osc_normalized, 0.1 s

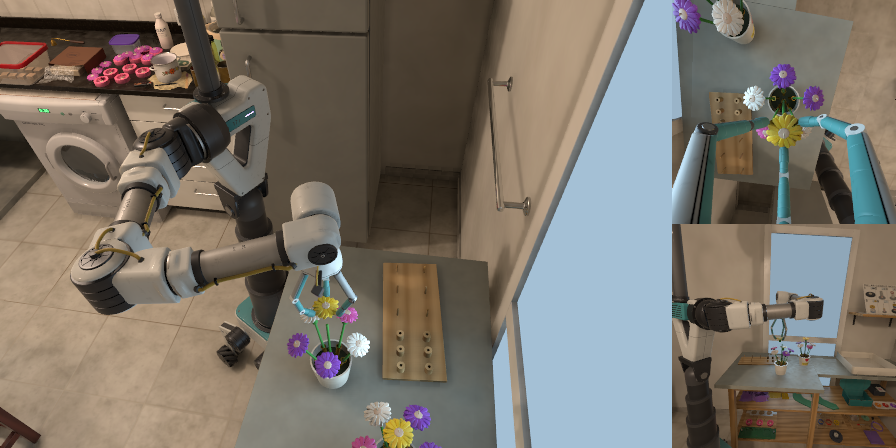R 499 -189 284, 0 0 -100, -99 -16 0, 50, tips 0 -32 199, 28 16 199, -26 15 199. Base. Camera 907 -568 1127, -47 50 -73, 76 65 -5

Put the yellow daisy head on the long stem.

[0.008, -0.013, -0.007, 0.000, 0.000, 0.000, 0.59, 0.000, 0.000, 0.000, 0.000, 0.000, 0.000, 0.000, 0.000, 0.000, 0.000, 0.000, 0.000]
